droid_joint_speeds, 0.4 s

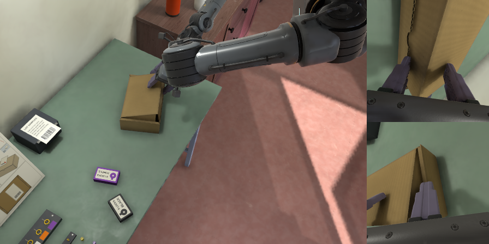R joints 47 30 -100 85 1 -30 -71, 510 -25 866, 57 43 -70, 13 -89 -44, 0. L joints 71 18 -121 92 -38 -45 74, 473 58 882, 48 -6 -87, 87 19 46, 59. Torso joints 583. Base. Camera 289 857 1830, 4 -57 -82, -97 -22 11

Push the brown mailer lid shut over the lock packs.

[0.00, 0.00, 0.00, 0.01, 0.00, 0.00, 0.00, 0.99, -0.12, -0.06, -0.10, 0.00, 0.12, -0.13, 0.01, 0.32, -0.001, 0.000, 0.000, 0.000]
